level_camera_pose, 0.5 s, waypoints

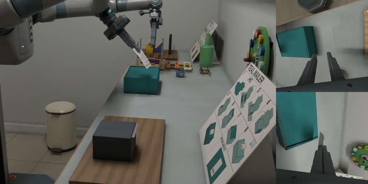R 2 282 1569, 68 70 -22, 65 -72 -24, 0. L 93 312 1916, -6 88 -46, 11 47 88, 30. Base. Camera 1332, 1 30 95, 100 -3 0
R500570642568570478565428476000 L523578729494588454511547588030 B500500500

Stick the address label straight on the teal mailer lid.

R504579662574567492566426492000
